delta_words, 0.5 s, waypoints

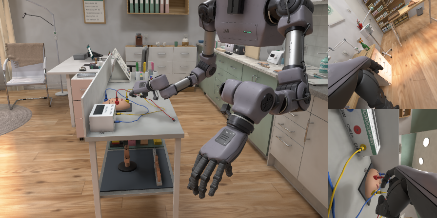R -150 448 1517, -17 67 72, -98 -20 -4, 8, tips 16 30 108, 22 63 109, 5 43 74, -11 40 66, -27 37 60. L 122 375 555, 0 100 0, 84 0 55, 96, tips 15 12 123, 26 -105 124, 5 -106 125, -16 -106 122, -40 -102 103. Base. Camera 559, 0 33 94, 100 -1 0

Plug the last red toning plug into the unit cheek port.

R right 137 down 35 near 54 tipnear 35 cw 1 tipright 8t500500500i501501500m500500500r500500500l500500500 L right 0 tipaway 0 B500500500
